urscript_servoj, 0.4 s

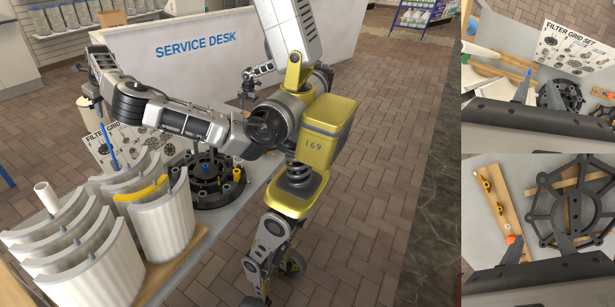R joints 88 55 -122 67 -77 60 -82, 486 -437 122, 0 0 -100, -100 -1 0, 60. L joints 120 40 -116 68 -76 78 31, 595 309 425, 30 3 -95, 12 -99 0, 32. Torso joints 484. Base. Camera -227 696 887, 46 -62 -63, -81 -59 0
servoj([1.5421, 0.9547, -2.1208, 1.1646, -1.3365, 1.0436, -1.4255]) # right
rq_move(116) # right
servoj([2.0876, 0.6957, -2.0198, 1.1785, -1.3239, 1.3678, 0.5388]) # left
rq_move(180) # left
set_torso([0.484])
set_base([0.000, 0.000, 0.0000])

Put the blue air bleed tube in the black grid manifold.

servoj([2.0406, 0.6950, -2.0282, 1.0980, -1.3436, 1.3348, 0.5168]) # left
set_base([0.000, 0.000, -0.0001])
